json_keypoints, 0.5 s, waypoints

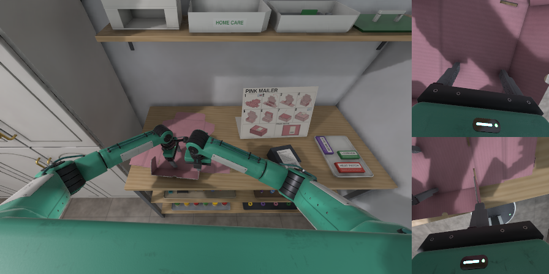R 468 48 99, 0 1 -100, -6 -100 -1, 0. L 567 180 16, -1 -17 -98, -100 7 0, 90. Base. Head 2 52. Camera 124 3 781, 61 2 -79, 4 -100 0
{"right": {"points": [468.6, 47.4, 219.2, 468.7, 58.4, 99.3, 467.4, 38.4, 99.2]}, "left": {"points": [568.6, 200.9, 134.3, 512.5, 184.2, 16.1, 621.8, 176.0, 16.2]}, "base": [0.0, 0.0, 0.000], "head": [0.038, 0.909]}

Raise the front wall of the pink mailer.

{"right": {"points": [515.5, 43.7, 204.3, 516.1, 54.0, 84.3, 514.8, 34.1, 84.3]}, "left": {"points": [567.5, 200.5, 121.6, 510.2, 183.8, 3.8, 620.1, 174.9, 3.2]}, "base": [0.2, 0.0, 0.000], "head": [0.039, 0.908]}
